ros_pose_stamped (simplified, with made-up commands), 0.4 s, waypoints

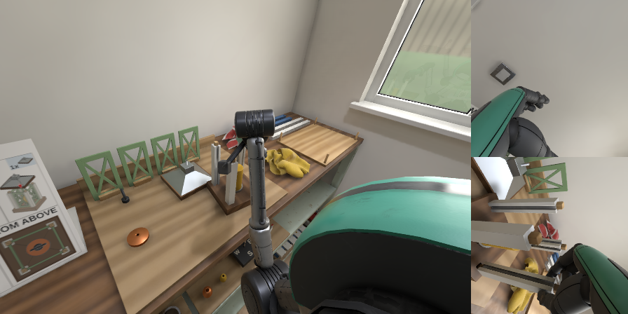R 387 -458 205, -15 -69 -70, 99 -16 -5, 6, tips 17 32 124, 16 61 124, 7 45 63, -10 43 56, -22 42 51. L 465 295 500, 22 -97 2, -97 -22 -8, 96, tips 15 12 123, 21 -106 124, 4 -106 125, -13 -107 122, -28 -104 102. Base. Head -44 30. Camera 111 -63 498, 57 -60 -56, -69 -72 7
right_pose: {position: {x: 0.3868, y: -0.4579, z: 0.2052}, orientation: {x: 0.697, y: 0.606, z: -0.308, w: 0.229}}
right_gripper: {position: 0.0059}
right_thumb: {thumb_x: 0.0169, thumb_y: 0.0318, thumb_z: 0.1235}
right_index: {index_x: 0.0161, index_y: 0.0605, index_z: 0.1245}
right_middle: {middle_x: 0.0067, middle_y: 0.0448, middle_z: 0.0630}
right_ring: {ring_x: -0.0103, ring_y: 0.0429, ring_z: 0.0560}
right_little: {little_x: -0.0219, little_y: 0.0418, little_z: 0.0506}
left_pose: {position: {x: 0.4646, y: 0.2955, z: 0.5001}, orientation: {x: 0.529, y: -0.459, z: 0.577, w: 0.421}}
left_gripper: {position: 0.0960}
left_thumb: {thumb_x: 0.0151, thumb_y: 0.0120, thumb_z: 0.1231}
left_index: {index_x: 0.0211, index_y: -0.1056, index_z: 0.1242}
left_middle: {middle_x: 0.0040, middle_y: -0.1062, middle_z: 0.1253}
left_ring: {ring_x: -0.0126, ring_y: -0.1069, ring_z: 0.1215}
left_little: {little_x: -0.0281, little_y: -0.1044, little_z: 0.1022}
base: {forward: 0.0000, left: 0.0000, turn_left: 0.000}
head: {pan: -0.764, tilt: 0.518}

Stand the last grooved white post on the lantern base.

right_pose: {position: {x: 0.3868, y: -0.4599, z: 0.1965}, orientation: {x: 0.701, y: 0.600, z: -0.308, w: 0.231}}
right_gripper: {position: 0.0000}
right_thumb: {thumb_x: 0.0196, thumb_y: 0.0597, thumb_z: 0.1116}
right_index: {index_x: 0.0205, index_y: 0.0344, index_z: 0.1120}
right_middle: {middle_x: 0.0067, middle_y: 0.0448, middle_z: 0.0629}
right_ring: {ring_x: -0.0106, ring_y: 0.0424, ring_z: 0.0556}
right_little: {little_x: -0.0215, little_y: 0.0418, little_z: 0.0505}
base: {forward: 0.0000, left: -0.0001, turn_left: 0.000}
head: {pan: -0.762, tilt: 0.519}
